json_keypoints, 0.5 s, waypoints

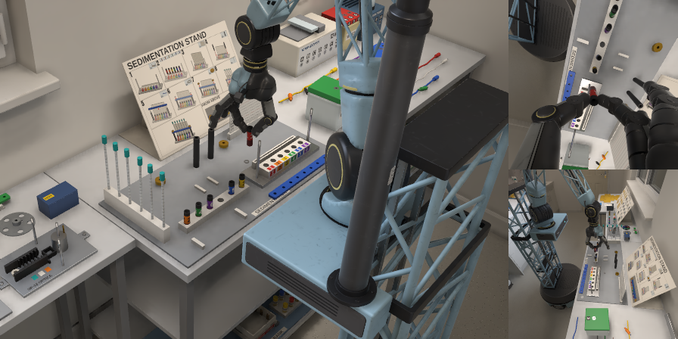R 487 -160 991, 0 0 -100, 97 25 0, 9, tips 0 -17 175, 30 95 176, 0 16 177, -30 95 176. Camera -419 969 1952, 49 -63 -60, -76 -65 6
{"arm": {"points": [486.6, -160.4, 1111.2, 472.6, -163.6, 991.1, 501.0, -156.3, 991.2], "thumb": [0.0, -16.6, 175.4], "index": [30.3, 95.0, 176.0], "middle": [0.0, 16.0, 177.4], "ring": [-30.3, 95.0, 176.0]}}

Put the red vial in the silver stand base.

{"arm": {"points": [481.6, -230.8, 1081.2, 471.6, -233.0, 961.2, 491.0, -228.0, 961.2], "thumb": [0.0, -6.8, 171.0], "index": [30.3, 94.7, 176.1], "middle": [0.0, -0.2, 170.1], "ring": [-30.3, 94.7, 176.1]}}
